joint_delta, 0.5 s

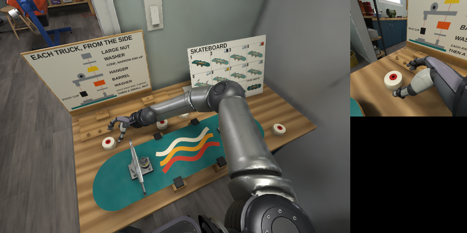R joints 94 29 51 85 33 -5 -60, 553 49 55, -18 68 -71, 97 26 0, 68, tips 13 -1 105, 20 80 105, 6 79 105, -8 34 55. Torso joints 789. Base. Head -25 52. Camera 119 -33 635, 56 -26 -79, -42 -91 0

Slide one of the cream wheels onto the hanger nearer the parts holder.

R413462564458482539476501t500500500i500501500r500499500 B500500500
